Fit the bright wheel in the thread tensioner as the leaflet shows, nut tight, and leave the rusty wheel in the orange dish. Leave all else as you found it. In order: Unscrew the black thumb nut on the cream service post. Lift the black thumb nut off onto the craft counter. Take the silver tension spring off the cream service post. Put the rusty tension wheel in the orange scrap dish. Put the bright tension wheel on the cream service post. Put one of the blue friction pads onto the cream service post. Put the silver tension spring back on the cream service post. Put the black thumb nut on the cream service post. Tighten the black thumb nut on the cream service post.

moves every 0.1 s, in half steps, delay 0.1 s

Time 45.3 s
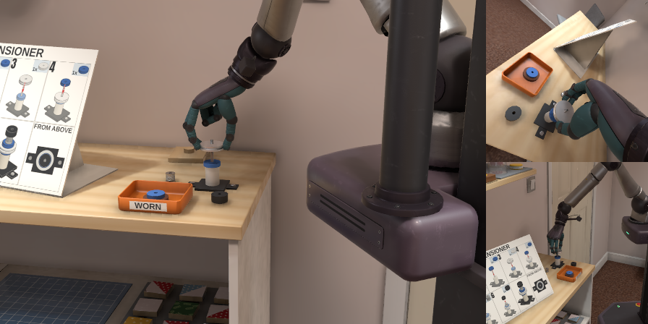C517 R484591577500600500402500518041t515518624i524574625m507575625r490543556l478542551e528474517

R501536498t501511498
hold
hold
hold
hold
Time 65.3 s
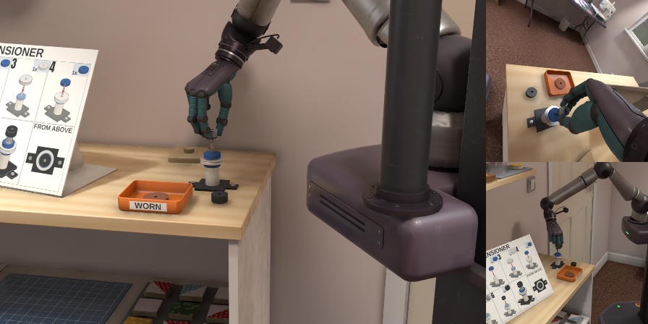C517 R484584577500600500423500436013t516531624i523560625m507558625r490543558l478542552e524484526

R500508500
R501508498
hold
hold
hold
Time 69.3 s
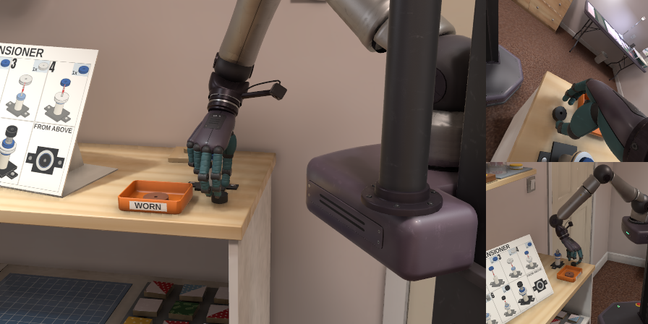C517 R489604554500600500465500406042t515519624i524576625m506576625r490540566l479539559e517489525

hold
R501510498
R501520498
R501528498
R503526500
R503518500
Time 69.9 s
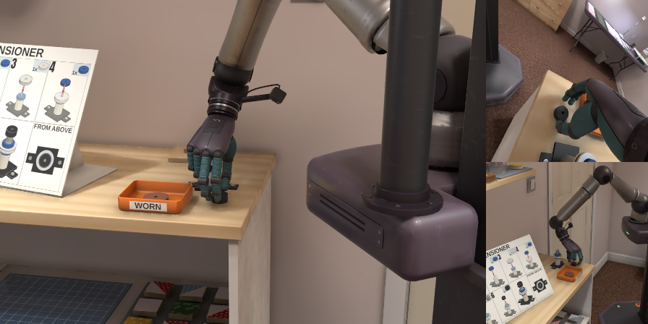C517 R488607554500600500465500406042t515519624i524576625m506576625r490540566l479539559e516491526

hold
hold
hold
hold
Rt500505500i500496500m500495500
hold
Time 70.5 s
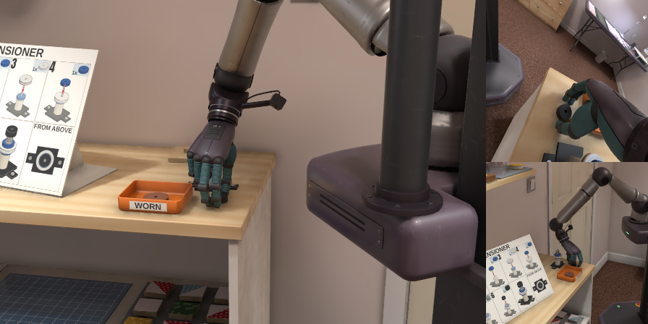C517 R488609554500600500465500406042t515519624i524575625m506576625r490540566l479539559e516492527

Ri500496500m500495500
Rt499504500i500496500m500495500
Rt499504500i500496500m500495500
Ri500496500m500495500
Rt500499500i500496500m501500500
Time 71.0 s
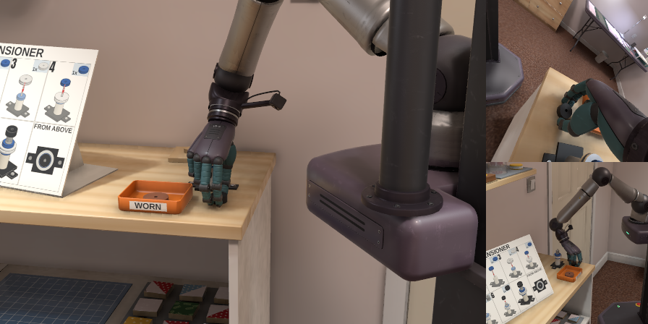C517 R488609554500600500465500406028t515525624i524569625m506568626r490540566l479539559e516492527

Rt500499500i500495500
Rt500503499i500500499m500498499
Rt501509499i500499500m500496499r500500499l500500499
R503492500t501507499i500501500r500500497l501500497
R504482498i500499500
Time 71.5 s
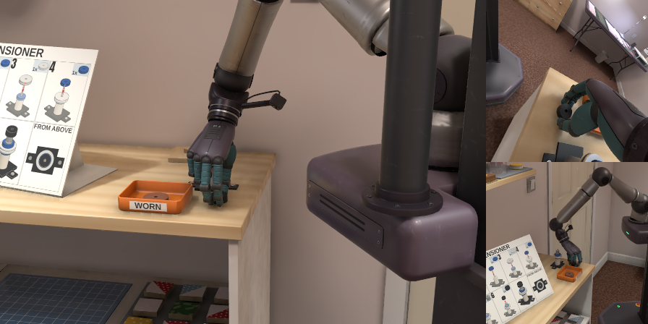C517 R488609554500600500465500406027t515526624i524568625m507567625r490540565l478539559e516492526

R504462498502500501500t500504499i499498499r500500497
R504438498506500505500i499497499l500501498
R504410501514500514500t500505499r499501498
R503382505527500524500l500501498
R500372526527500524500r500501498
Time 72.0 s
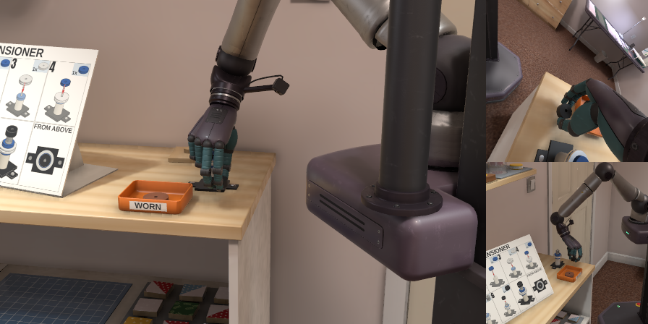C517 R489599555496600505465503407027t515525624i523567625m507567625r490540561l479540555e518486523

R493380561518500517500t500506499
R484408594500500500500l500500499
R476442617481500485500
R478476605473500476500t500507499m499496499r499501499
R487508577476500478500r499501498l500501499
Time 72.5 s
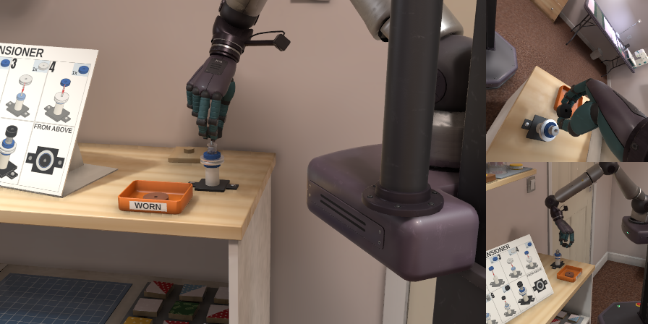C517 R485580569491599509464505407026t515526624i523567625m507567625r490541560l478540554e524479520

R496520543484500485500
R501518518t500507498
Rl501500499
R503504500
hold
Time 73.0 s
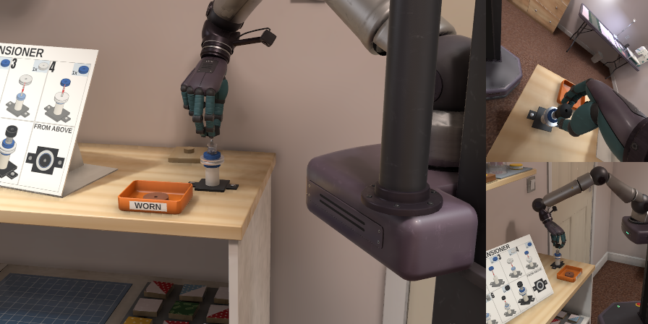C517 R484582576500600500465500406026t515526624i523567625m506566626r490542558l478541553e520492530

hold
hold
R504500501
R505502504
R505504504t499506499
R503506502
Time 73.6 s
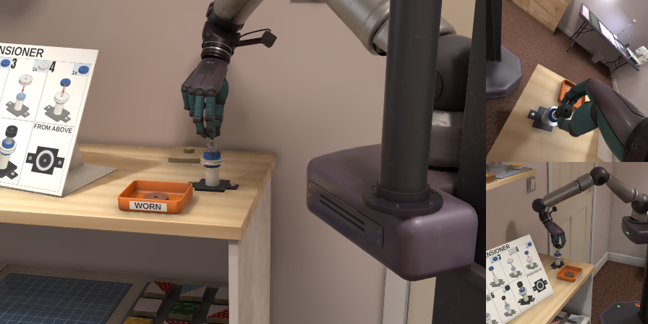C517 R485583577500600500465500406026t515526624i523567625m506566626r490542558l479541552e520493531

R501506498
R500508497
R500508497
R501508498
hold
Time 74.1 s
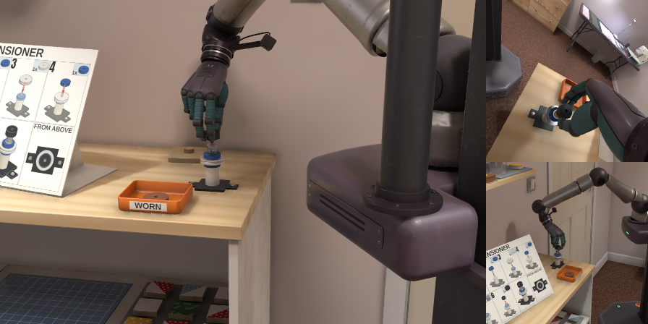C517 R484585577500600500465500406026t514526624i523567625m506566626r490542558l479541552e520494531

R503502500
hold
hold
R504502498
hold
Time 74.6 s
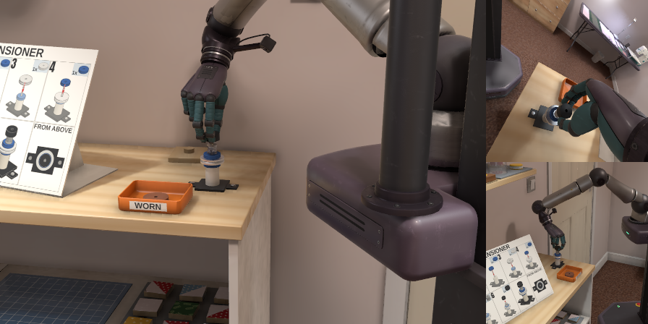C517 R484585577500600500465500406026t514526624i523567625m506566626r490542558l479541552e520494531

R504502498
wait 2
Rm501495498
R501500496t500505499m500496498
R495500481t500502500i500499500m500499500e502490491
R489498463t500499500i500501500m499501500
R487498459t500498500i500504500m500504501
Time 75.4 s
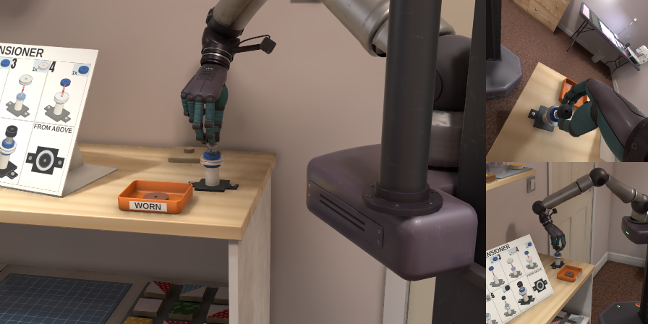C517 R484586576500600500464500407028t513523625i523567625m506566625r490542558l479541552e520494531

R489498463t501499499i500507500m500507500
R501500467t502493499i500517500m500517500r500500502l500499503
R512500466t503494499i500515500m500517500l500499504
R516500461i500511500r500499506l500499503
R511500460t503502500
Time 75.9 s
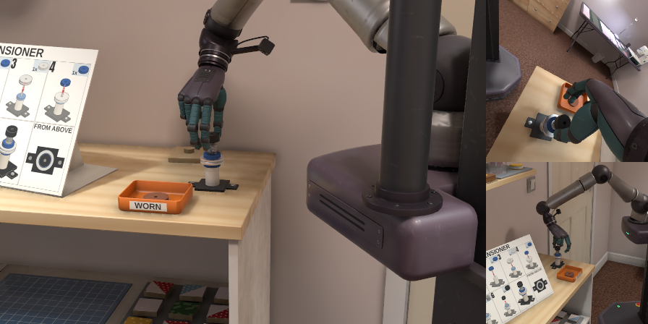C517 R484586570500600500465500407067t514502624i523584625m506584626r490542560l478540555e519490528

R497500459t501505500r500499504l500500502
R483500463r500500502
R471498472t498507500r500500502
R464498484t495507500l501500502
R463498499t492507500
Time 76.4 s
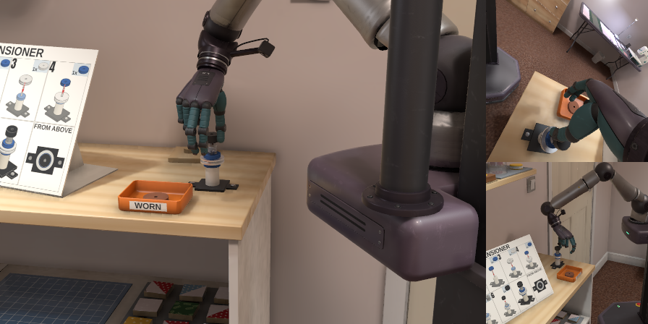C517 R482586564501600500464500407067t525504624i523586625m506586626r490541565l478540558e519487524

R462500513t489506500
R470500528l500499501
R486502537t487496500
R507500539t491493500
R521500535t495491500
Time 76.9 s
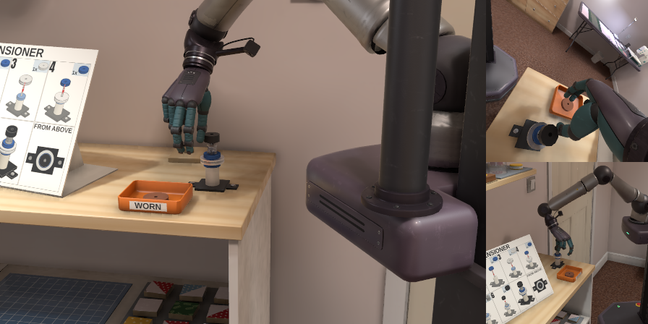C517 R477586568500600500465500406057t509514624i523586625m506586626r490541566l478539560e517491526

R533500523t500491500l501500500
R537498511t503492500
R541498497t506494500
R538498484500500500500t508497501
R528498471t510500501
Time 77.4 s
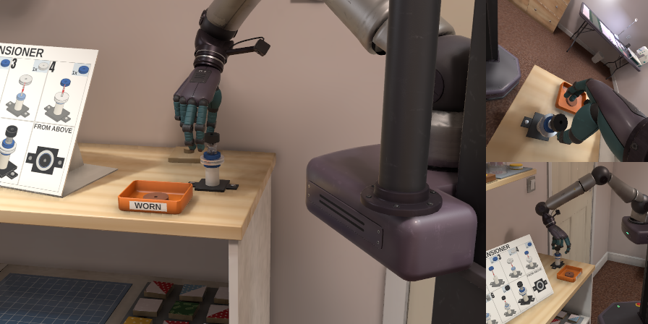C517 R482586571500600500465500406069t507502623i523586625m506586626r490541566l479539560e518491528

R516498461t510503501
R500498459t508506501
R484500462t504508501
R473500473t501509500
R464498484t497510500
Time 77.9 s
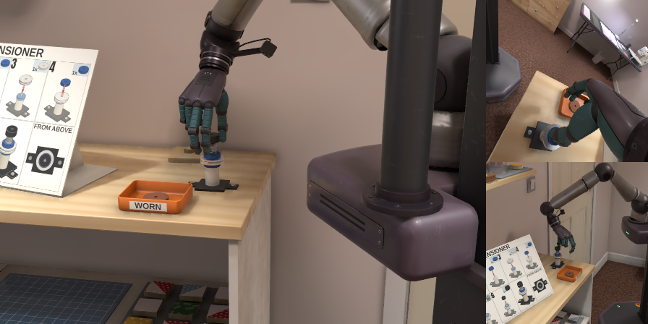C517 R483586564500600500465500406068t523503624i523586625m506586626r490541566l479539560e519487524

R463498499t494508500
R463498511
R472500526t490500500
R487500536t488495500
R506502538t489491500
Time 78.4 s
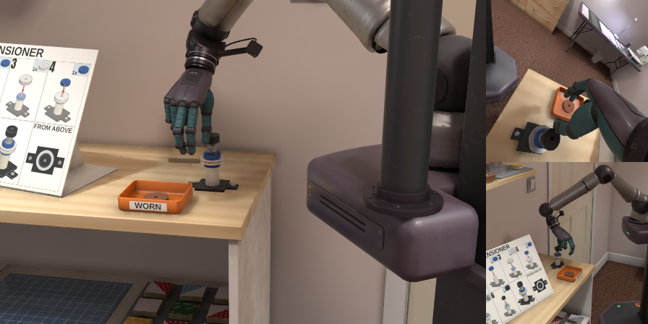C517 R477586565500600500465500406053t519518624i523586625m506586626r490541566l479539560e517489524

R521500535t493488500e512516527
R531500525t498487500
R538500513t503489500
R541500497t506493500
R537498483t508496500
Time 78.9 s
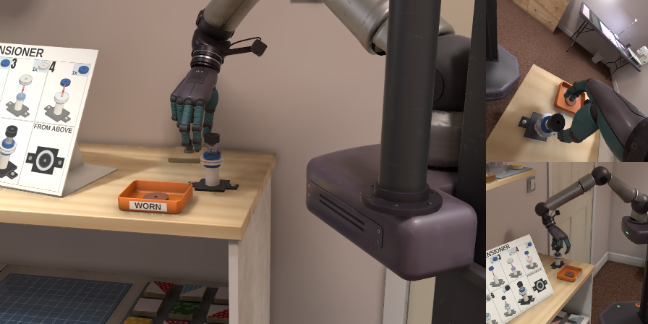C517 R481586571500600500465500406067t506504623i523586625m506586626r490541566l479539560e518492528

R526498470t509500501
R514498463t508503501
R498498460t506506501
R486498463t504508501
R473498473t501510500
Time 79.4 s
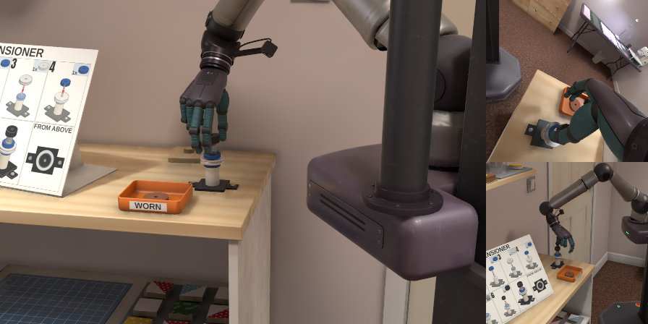C517 R485586566500600500465500406072t519499624i523586625m506586626r490541566l479539560e520487526

R464498484t497511500
R463500499t494509500
R464500513
R473500527t489500500
R487500536t489495500
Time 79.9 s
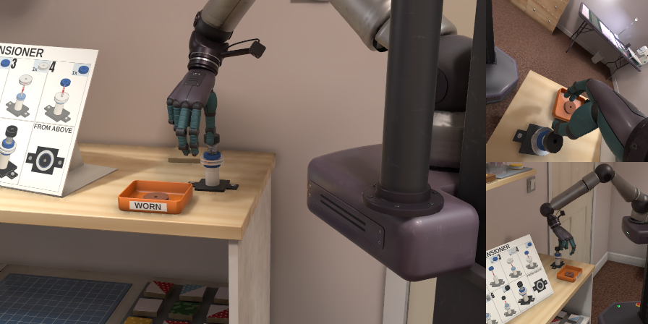C517 R478586564500600500464500407054t521517624i523586625m506586626r490541566l479539560e517488524

R504502539t490491500
R520500536t494488500
R533500526t499487500
R539498518t503489500
R538498526t506492500
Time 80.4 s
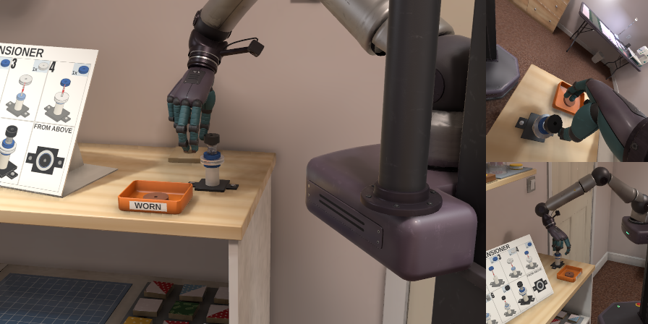C517 R479587571500600500465500406064t506507624i523586625m506586626r490541566l479539560e517492528

R534498537t508496500
R521498537t506501500
Rt503504501
Rt501505501
hold
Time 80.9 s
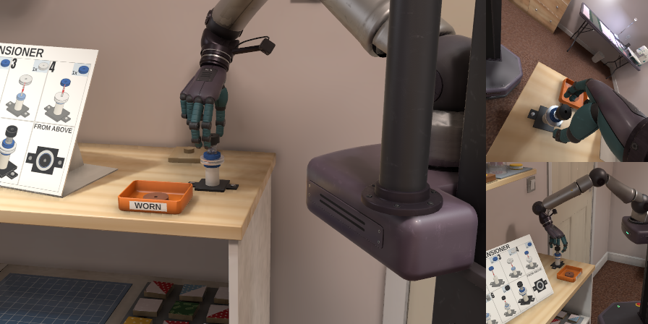C517 R484587576500600500465500406067t515504624i523586625m506586626r490541566l479539560e519494531

hold
R503498500
R501498496
R496500479
R491500460
R497500452
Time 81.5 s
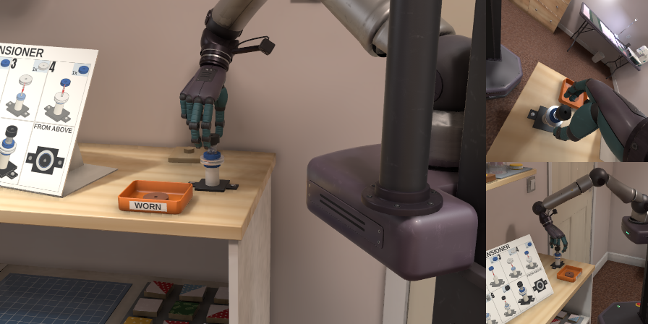C517 R484587575500600500465500406064t515507625i523586625m506586626r490541566l479539560e519494531

R511500455
R516498461
R512500459t501505500
R500498459t501508500
R487498462t500510500e498486486
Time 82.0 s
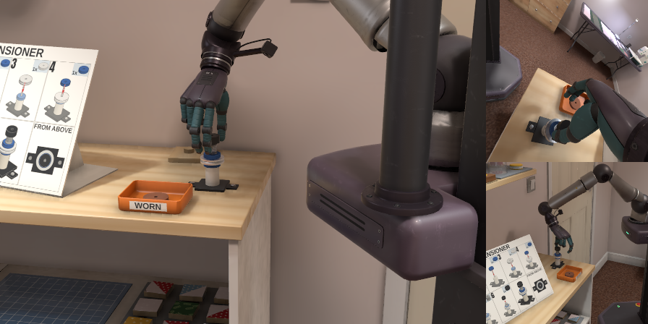C517 R485587567500600500465500406071t516500624i523586625m506586626r490541566l479539560e519489526

R473498473t498511500e496496492
R464498484t496510500
R463500499t493507500
R464500513t490503500
R474500526t491498500
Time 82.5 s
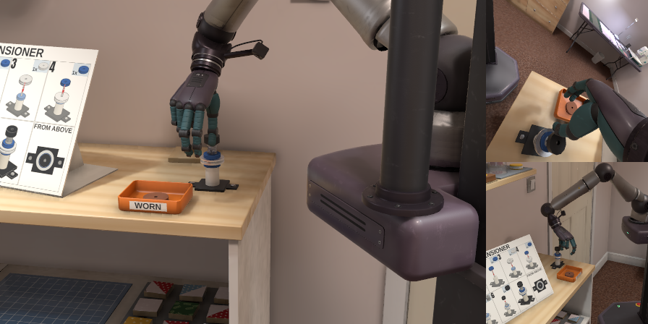C517 R480587563500600500465500406056t519515624i523586625m506586626r490541566l479539560e518487524

R488500534t493494500
R503500538t496492500
R517500537t498491500
R529500528t501490500
R538500523t504491500
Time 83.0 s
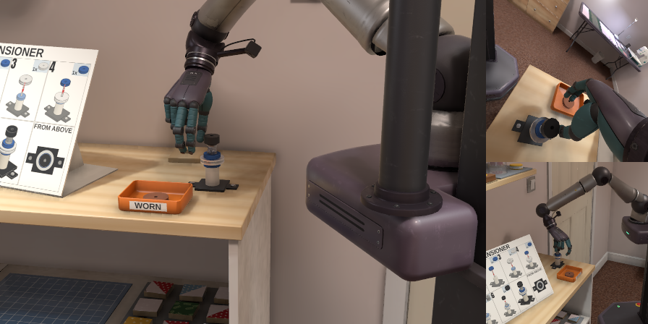C517 R477587569500600500465500406059t508512624i523586625m506586626r490541566l479539560e517492527

R542498531t507493500
R540498542t509496500
R529498538t508499500
R516498525t503502500
Rt500504501
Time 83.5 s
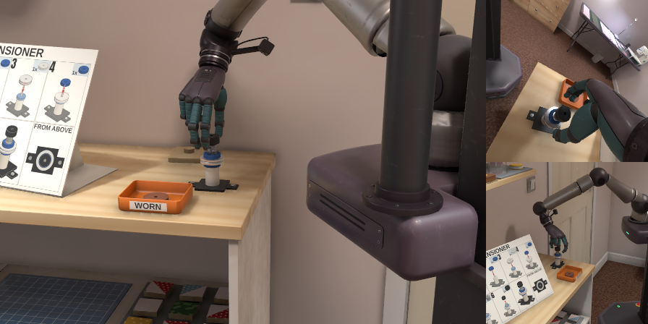C517 R484587576500600500465500406068t516503624i523586625m506586626r490541566l479539560e519494531

hold
hold
hold
Rt500504500i500495500m501495500
hold
Ri500495500m500495500
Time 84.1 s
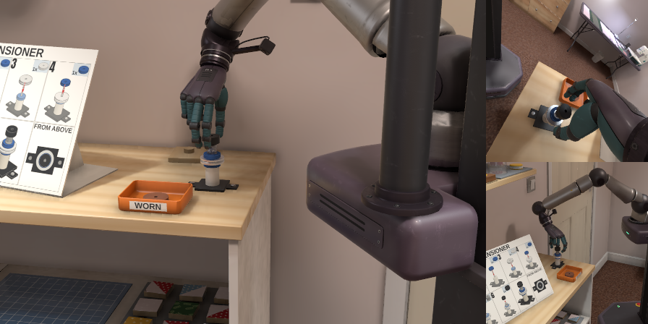C517 R484587577500600500465500406062t515508625i523585625m506586626r490541566l479539560e520494532

Rt499504500i500495500m500495500
Ri500495500m500494500
Rt500504500i500495500m500494500
Rt500504500i500495500m500494500
Rt500504500i500495500m500494500
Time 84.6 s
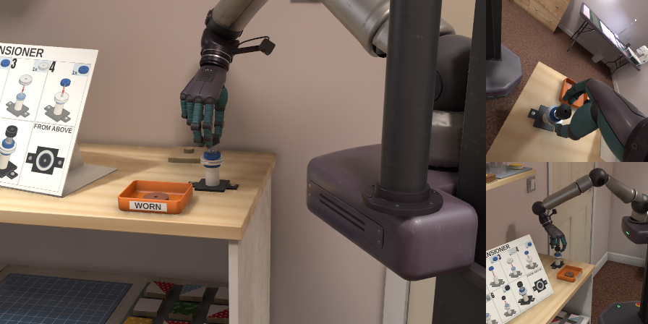C517 R484587576500600500465500406047t515514625i523576625m506576626r490541566l479539560e520494532

Rt500504500i500496500m500494500
Rt500505500i500496500m500494500
Rt500505500i500496500m500494500
Rt500505500i500496500m500494500
Rt500505500i500496500m500494500
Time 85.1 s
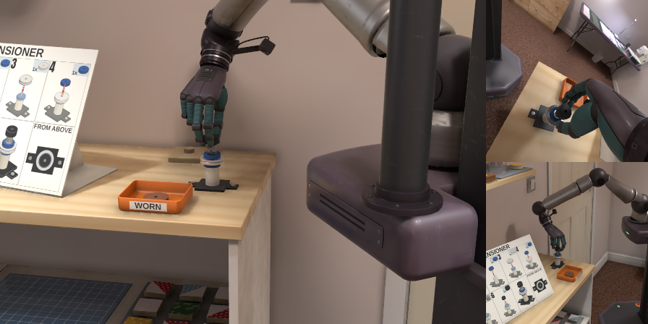C517 R484587576500600500465500406033t515520625i523570625m506567626r490541566l479539560e520494532

Rt500506500i500496500m500499499
Rt500501500i500496500
Ri500495500
Rt500509498i500497499m500493498
Rt501518496i499494498m499490497r500500497l500500497
Rt501518495m499490497l501500497
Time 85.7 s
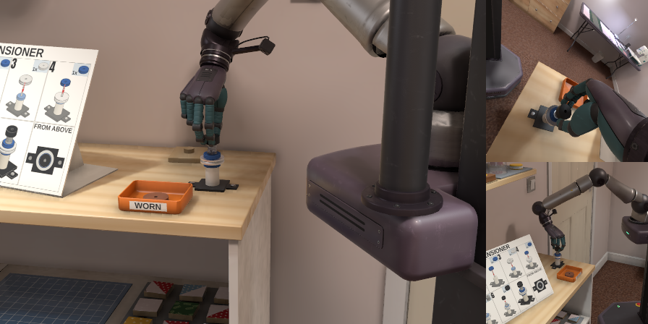C517 R484587576500600500465500406027t515523625i524565626m507565625r490541566l479539560e520494532

Ri499493498r500500497
R503498500500522500500r500500497l501501497
R501498498500560500500i499492498m500490497
R501498498500596500500t502517496r500500497
R501498498500620500500t502518496r500501497l500500498
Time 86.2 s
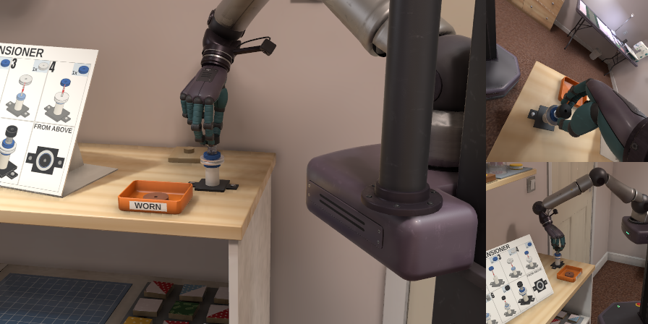C517 R484587577500600500451500413025t515525624i524565625m506564626r490540561l479540555e521491530

R503498500502630501500l500500498
R503498500502634501500t502519495r500501497l500500498e526426442
R504498498502612501500t502522494i499491497m500490496l500501498
R504498498500574500500t503524493m500489496r500501498
R504498498500538500500m500489495
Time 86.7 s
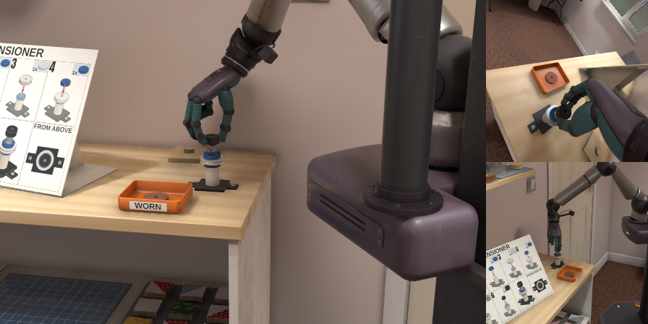C517 R484587577500600500404500471024t514525625i524564625m506564626r490541557l479540552e525479522

R503498500r500501499l500501499
Rt506523493
hold
hold
R501498498500546500500t507522493i498491497m499488495
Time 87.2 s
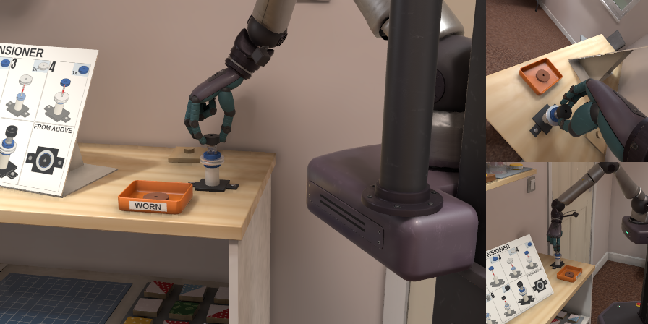C517 R484587577500600500401500487024t512526624i524564625m507564626r490542556l478542551e526477519

R500498500502590501500
R500498500502630501500
R501498498502638501500t508523494
R504496498499608502500
Rt511524493m500490496
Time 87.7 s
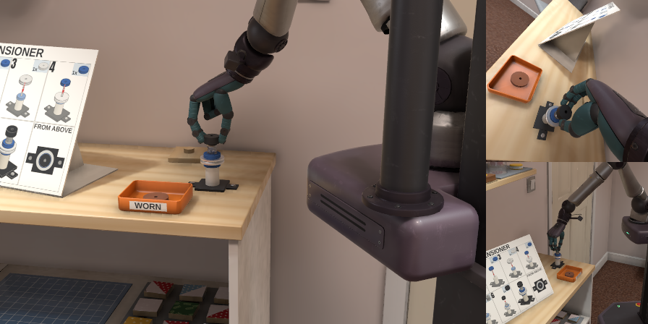C517 R484587577500600500412500547023t510525624i524563625m506563625r490542556l478542551e526472510

hold
R501498496500510500500t514522493i497490497
hold
Rt516522494m499489496
Rt513517496i498492498m499492497
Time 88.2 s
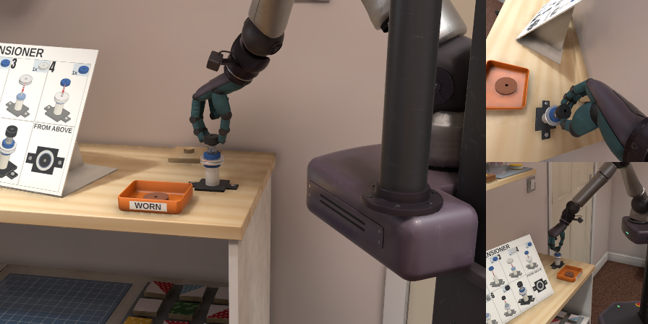C517 R484587577500600500423500563022t509527624i523565625m506563625r490542556l478542551e525470506

Rt504506499i500497499m500497499
Rt500499500i500501500m501501500
Rt500497500i500503500m501503500
Rt501495500i500505500m500505500
Rt504484500i500518500m500519499r500500503l500498504
Rt506480500i500519500m499525498r500499504l500499503
Rt505486500i500514500m500518499r500498507l501498506
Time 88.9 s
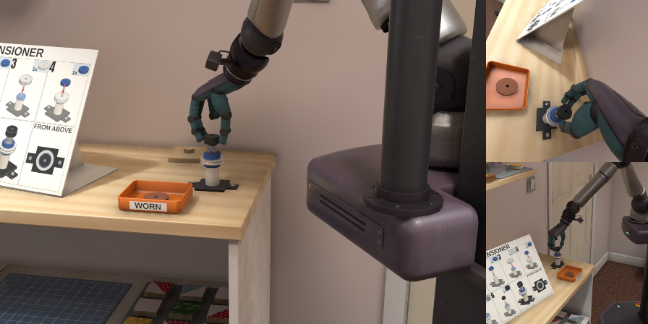C517 R484587577500600500423500564037t509520624i524572625m507571626r490542557l478541551e525470505

Rt503495500m500506500r500499504l501499503
Rm500498501r499500504l500500502
R501494498r500500502l500500502
R501478498r500500502
R502456497502500501500r500500502
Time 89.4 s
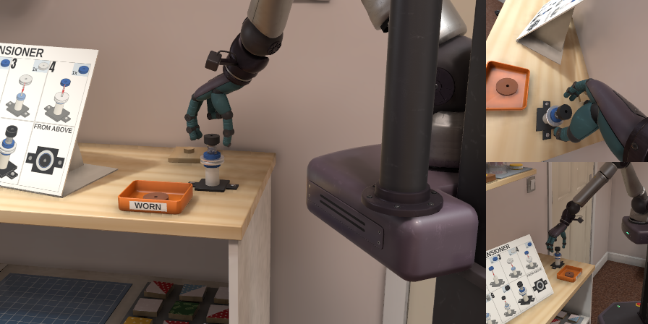C517 R484587577500600500423500564065t514507624i524586625m506587625r490541564l478540557e525470505

R510428490509500507500r500500502l500500502
R520406478519500515500r500499501
R541400456527500521500
R557406435530500524500
R572418416528500522500
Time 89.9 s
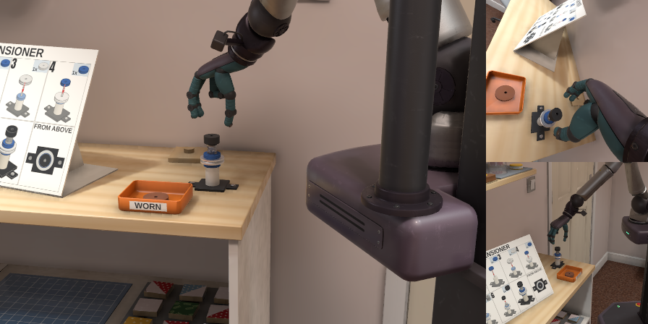C517 R486574575494600507423491563064t515507624i524586625m506586625r490540566l478539559e534462498

R580426405523500519500
R577436410517500514500
R567448423
R548464446
R528480468
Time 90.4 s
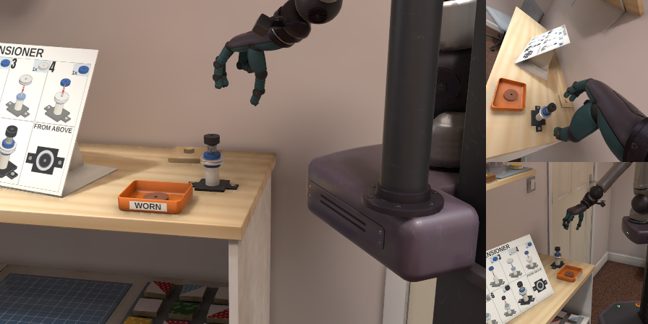C517 R499559559482596522426472560064t515507624i524586625m506586625r490540566l478539560e557452480

hold
hold
hold
hold
hold
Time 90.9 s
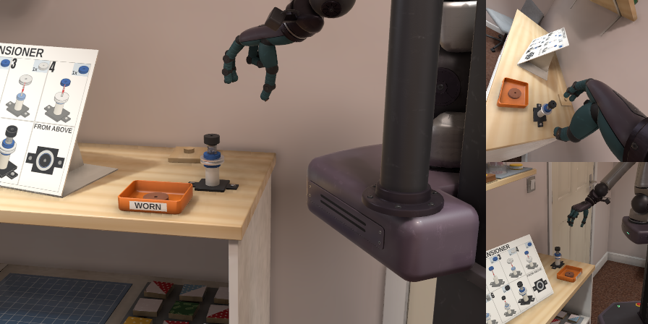C517 R502557555482596523425471560064t515507624i524586625m506586625r490540566l478539560e564451476

hold
hold
hold
hold
hold
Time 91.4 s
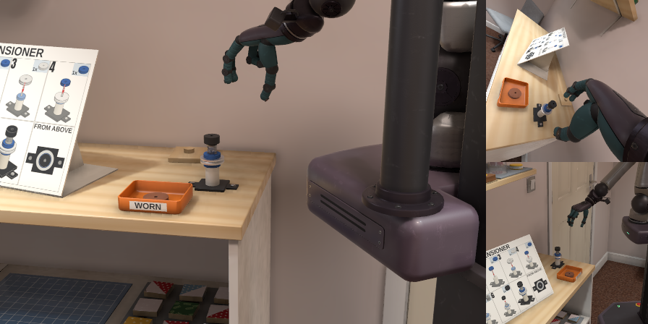C517 R502557555482596523425472560064t515507624i524586625m506586625r490540566l478539560e564451476

hold
hold
hold
hold
hold
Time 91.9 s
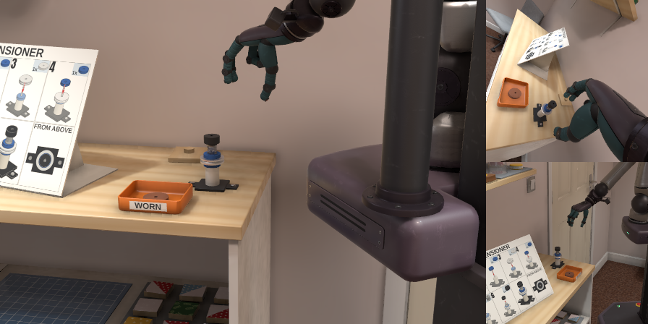C517 R502557555482596523425472560064t515507624i524586625m506586625r490540566l478539560e564451476

done
